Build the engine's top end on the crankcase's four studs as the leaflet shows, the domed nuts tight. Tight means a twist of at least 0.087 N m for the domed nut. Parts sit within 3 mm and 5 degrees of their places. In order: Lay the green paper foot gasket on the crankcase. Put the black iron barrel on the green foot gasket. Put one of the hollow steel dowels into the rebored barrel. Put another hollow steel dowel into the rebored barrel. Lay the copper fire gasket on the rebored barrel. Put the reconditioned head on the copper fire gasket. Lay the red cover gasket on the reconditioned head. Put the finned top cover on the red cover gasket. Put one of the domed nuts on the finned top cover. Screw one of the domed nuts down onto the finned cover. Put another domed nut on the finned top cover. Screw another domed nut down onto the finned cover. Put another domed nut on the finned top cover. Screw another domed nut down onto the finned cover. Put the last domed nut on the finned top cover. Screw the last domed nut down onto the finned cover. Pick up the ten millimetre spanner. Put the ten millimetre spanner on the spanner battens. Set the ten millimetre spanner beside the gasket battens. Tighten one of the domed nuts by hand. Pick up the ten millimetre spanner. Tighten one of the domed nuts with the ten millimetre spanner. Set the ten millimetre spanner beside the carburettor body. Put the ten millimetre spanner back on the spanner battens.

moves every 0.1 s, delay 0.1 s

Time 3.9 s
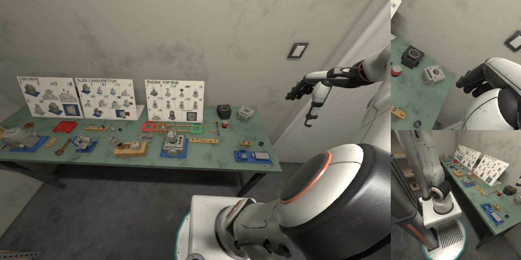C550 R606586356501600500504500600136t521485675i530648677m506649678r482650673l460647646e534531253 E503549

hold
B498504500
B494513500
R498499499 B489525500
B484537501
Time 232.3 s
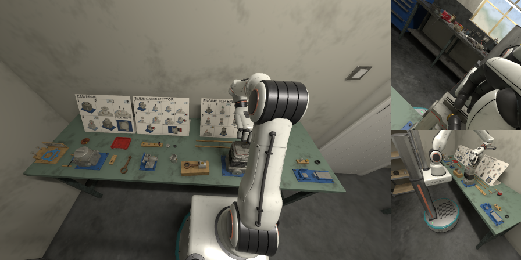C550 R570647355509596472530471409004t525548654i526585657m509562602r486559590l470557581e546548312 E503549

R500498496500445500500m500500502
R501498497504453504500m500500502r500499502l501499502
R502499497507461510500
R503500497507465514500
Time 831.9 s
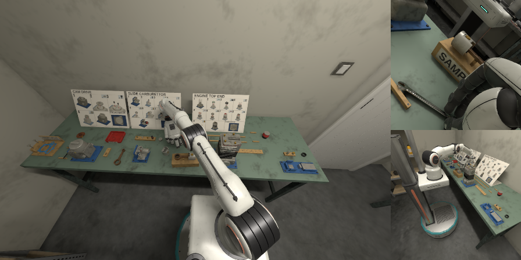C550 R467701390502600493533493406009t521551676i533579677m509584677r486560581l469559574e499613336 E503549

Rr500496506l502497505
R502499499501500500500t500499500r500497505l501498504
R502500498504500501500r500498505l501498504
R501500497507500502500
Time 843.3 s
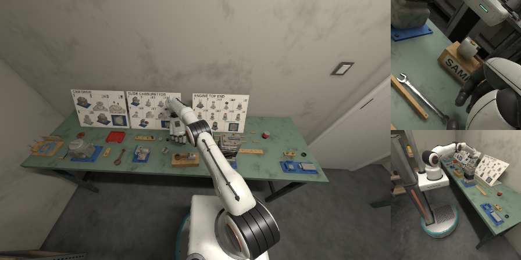C550 R475700395501600495524495403013t525542655i525592657m509562605r486557594l470555584e504609339 E503549

R501509499
R501509499
R501509499
R501507499
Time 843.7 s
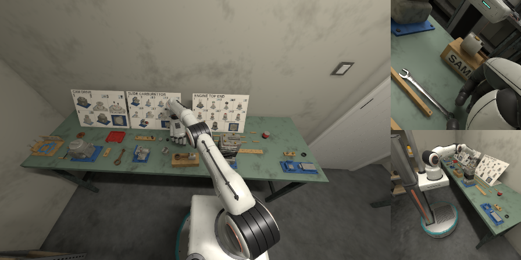C550 R474704395501600495524495403013t525542655i525592657m509562605r486557594l470555584e504612339 E503549

R501506499
R501505499
R501504499
hold
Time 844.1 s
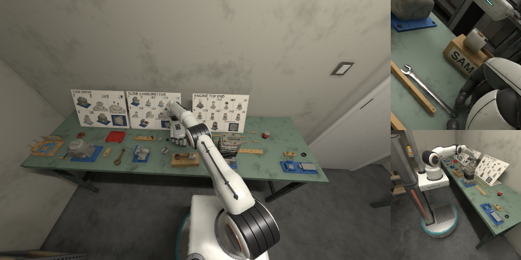C550 R475707395501600495524495403013t525542655i525592657m509562605r486557594l470555584e504615339 E503549

hold
hold
R501500499t500504500i501495500
hold
R501500498i500495500
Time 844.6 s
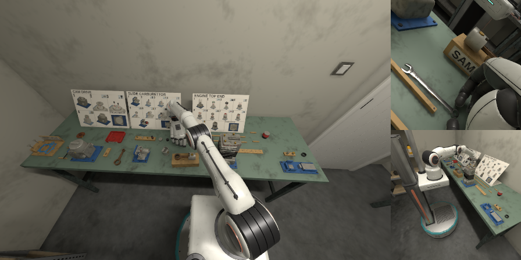C550 R475708395501600496524496403010t525544655i525589657m509562605r486557594l470555584e504616339 E503549

Rt500503500i500495500
Ri500495500
Rt500503500i501494500
Rt500503500i501494500
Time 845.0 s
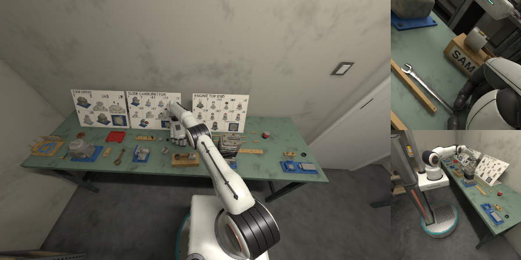C550 R475708395501600496524496403004t525547655i525583657m509562605r486557594l470555584e504615339 E503549

Rt500504500i501494500
Rt500500499i500499499
Rt500502498i500498498m500500497r500500497l501501498
Rm500499495r500500496l501501496
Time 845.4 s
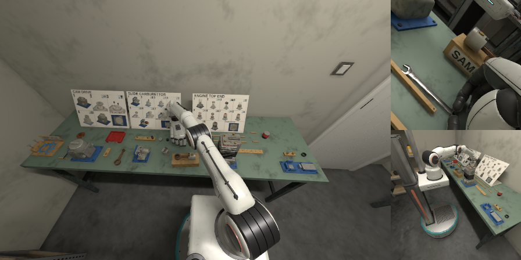C550 R474708395501600496524496403002t525548655i526580657m509562605r486557594l470555584e504615339 E503549

Rt500504499i500496499r500500496
R500499499m500500495r500500496l500500496
R495498496500500503500m500500496r500500496l500500497
R489497493499500505500m500500496r500500496l500501497
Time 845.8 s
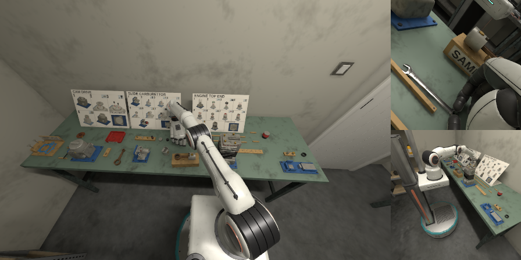C550 R474708395500600496524496403000t525549655i526580657m509561599r486557589l470556580e504616339 E503549

R484496491498500508500m500501497r500501497l500501497
R483497491498500510500
R483498491498500511500m500501498r499502498
R483498491498500510500
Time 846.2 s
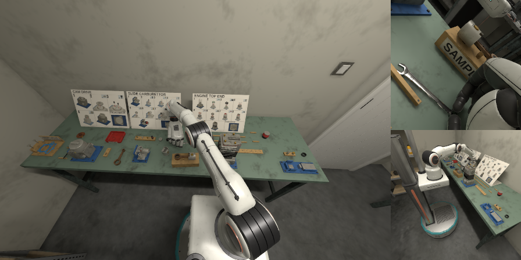C550 R466707391488599493525496403000t525549655i526579657m509562595r486558585l469557576e503611339 E503549

R486499492499500509500
R490500494499500507500
Rm500500501r500500501l501500501
Rm500500502
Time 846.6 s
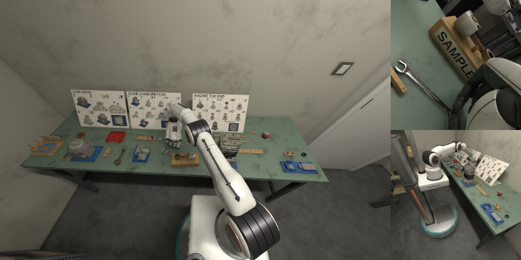C550 R460707388478597491525496403000t525550655i526579657m509562594r485559584l469557576e503608338 E503549

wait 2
Rt500502500i500499500
Rt501500500i500499500m500500499
Rt500499500i500501500
Rt500498500i500502500
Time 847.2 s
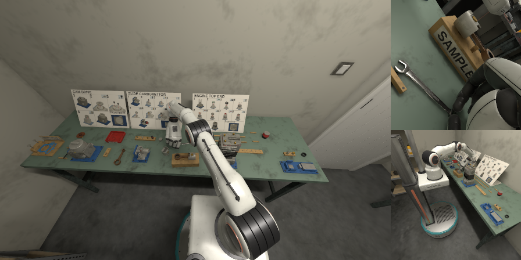C550 R460707389477597491525496403000t525549655i526579657m509562595r486559585l470557577e504608338 E503549

Rt500497500i500503500
Rt500496500i499504500
Rt500494500i499509500m500500503r500500503l500499502
Rt500496500m500500507l501498504
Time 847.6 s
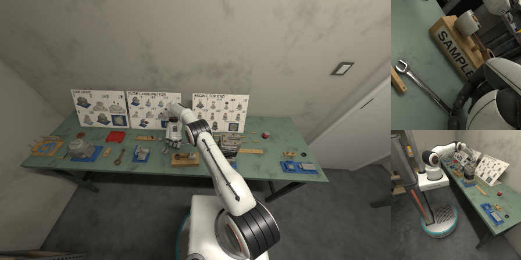C550 R460707388477597490525496403005t525546655i526582657m509562595r486559585l470557577e504608338 E503549

Rt500499500m499500507r500501504l501498504
Rm499500506r500500503l501499504
Rr500500503
Rm500500503l500500502
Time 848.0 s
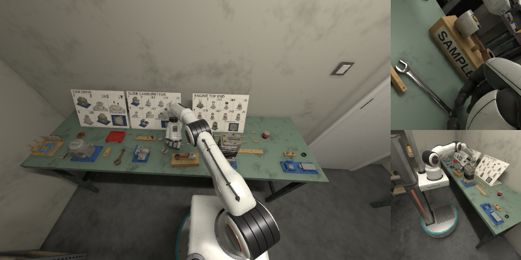C550 R460707388477597490525496403011t524544655i525590657m509562603r486559591l470555582e504608338 E503549

Rr500499502l500500502
hold
Rr500499502
hold
Rr500499501
R504496499500500499500
R510491500501501497500
R518490503501501493500
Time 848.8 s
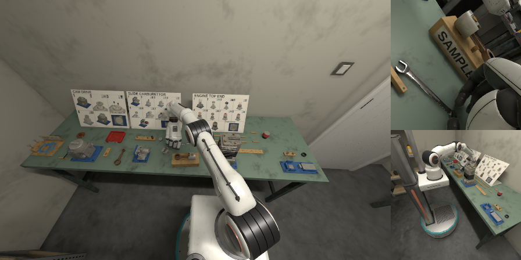C550 R461706388478597490525496403011t524544655i525590657m509562605r486557594l470555584e504608338 E503549

R525495505501502490500
R529501505502502488500
R530502505502502487500
R524503503501501490500
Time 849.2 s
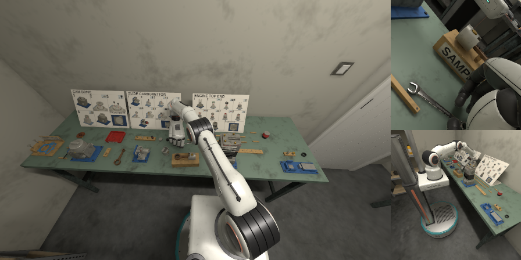C550 R471705391491599493522496403011t524544655i525590657m509562605r486557594l470555584e505605339 E503549

R514508501500501494500
R506508500
R502504499501500499500
hold
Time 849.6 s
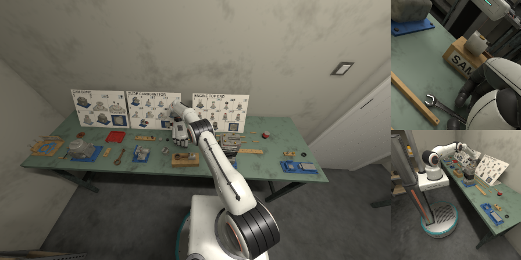C550 R478708392500600494520494402011t524544655i525590657m509562605r486557594l470555584e506609339 E503549

hold
hold
Rt500504500i500495500
R500500499
Rt500504500i500494500
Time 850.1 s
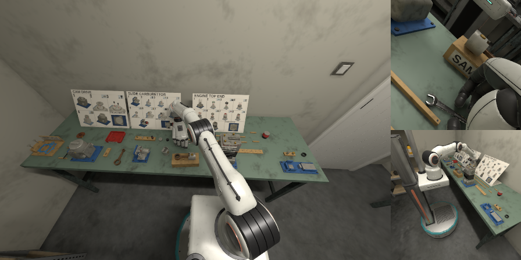C550 R478708392500600495520495402010t524545655i525589657m509562605r486557594l470555584e506608339 E503549

R501500499t500503500i501494500
hold
Rt500502500i501495500
Rt500503500i500495500
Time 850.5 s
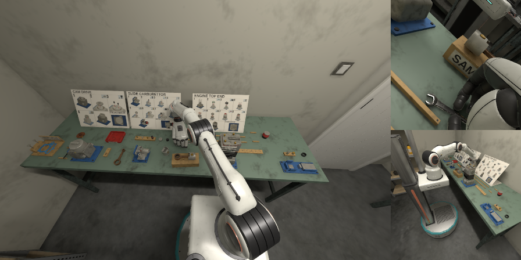C550 R478708393501600495520495402001t524549654i526582657m509562605r486557594l470555584e506608339 E503549

Rt500503500i500495500
Rt500504500i500495500
Rt500504500i500495500
Rt500500499i500499499
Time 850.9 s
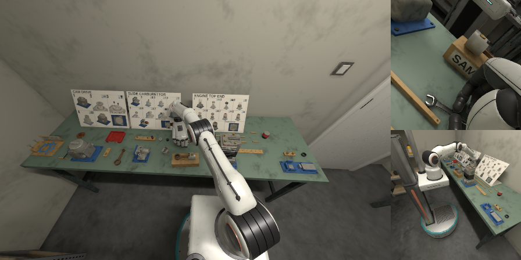C550 R478708392501600495520495402000t524552655i526578657m509562605r486557594l470555584e506608340 E503549

Rt501502498i501497498m500500497r500501497l500501498
Rm500500495r500500496l501501496
R501497499t500503499r500500496
R501493499i500496499m500500495r500500496l501501496
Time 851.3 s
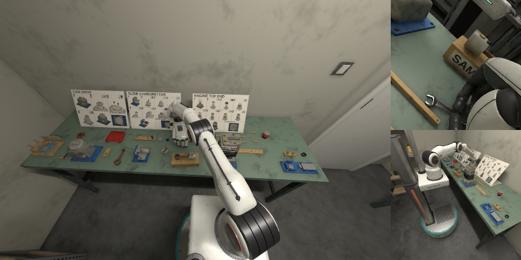C550 R478708392501600495520495402000t525552654i527577656m509562602r486558591l470556583e506608339 E503549

R501490499m500500496r500500496l500501497
R501489499
Rm500501497r500501497l500501497
hold
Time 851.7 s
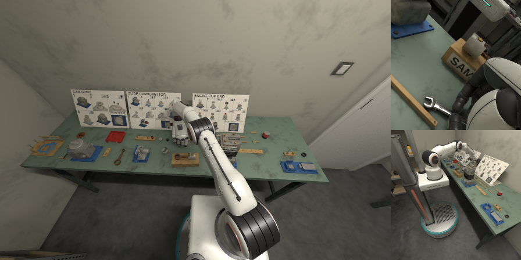C550 R478705392500600495520495402000t524552654i526576657m509562597r486557587l470557578e506605339 E503549

hold
Rm500500499r499501498
R500496499
R500487499
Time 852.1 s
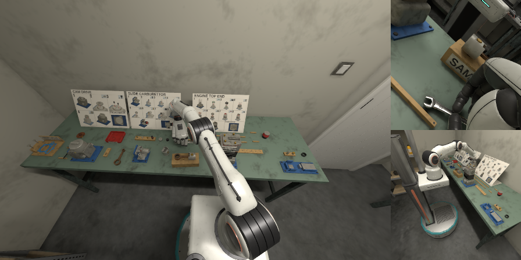C550 R478704392500600495520495402000t524552655i526576657m509563595r486558584l470558576e506605339 E503549

R500475499
R499465497500498500500
R496461492500496500500
R485467479499489499500
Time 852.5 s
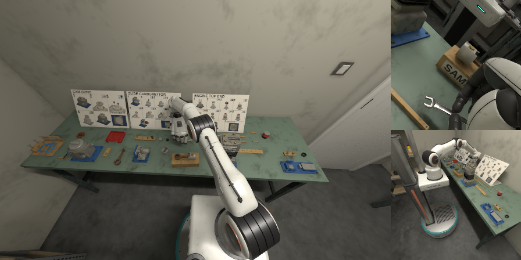C550 R478695392500600495521495402000t524552655i526576657m509563594r485559584l469558576e506599338 E503549

R475478466499481499500
R467489458500476499500
R465496455500474499500
R464499455499473499500
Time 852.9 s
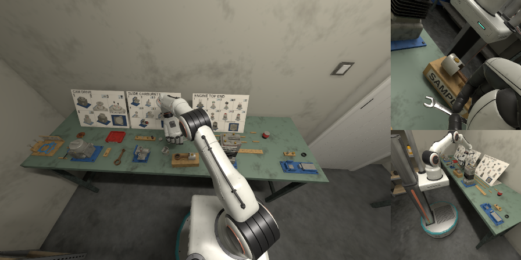C550 R468685380501600496544496410000t524552655i526576657m509563594r485559584l469558576e499585329 E503549

R464500455499473499500
R465500454499473500500
R465500455499474500500
R466503457500475500500
